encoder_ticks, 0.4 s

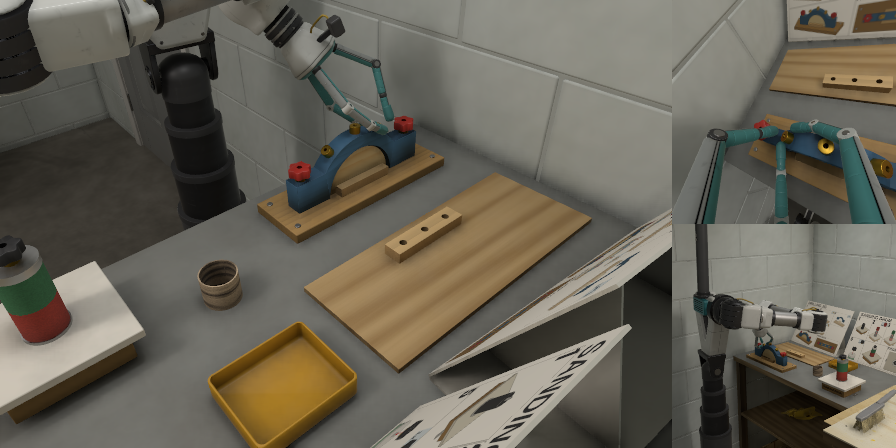R joints 82 17 -91 124 -138 69 30, 407 205 99, 44 53 -72, 4 -82 -58, 22, tips 0 -17 198, 19 7 198, -16 3 198. Torso joints 373. Camera 1062 -261 517, -69 39 -62, 52 85 -4
2978,2242,1009,3455,478,2831,2385,22,0,-17,198,19,7,198,-16,3,198,373

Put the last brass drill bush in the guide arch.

2978,2243,1008,3455,478,2830,2385,40,0,-22,200,22,16,201,-23,20,201,373
